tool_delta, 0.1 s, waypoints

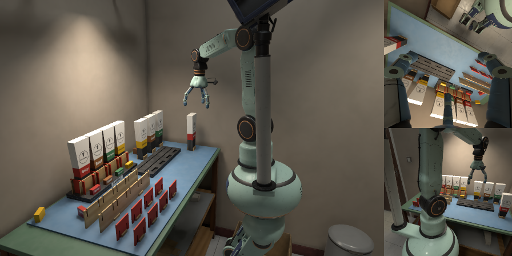R 39 279 1385, -2 100 0, -37 0 -93, 128, tips 0 -72 147, 62 36 147, -62 36 147. Base. Camera 693, 0 29 96, 100 -1 0

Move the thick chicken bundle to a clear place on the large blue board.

R420497526498490534485t500508500i494497500m506497500 B500500500
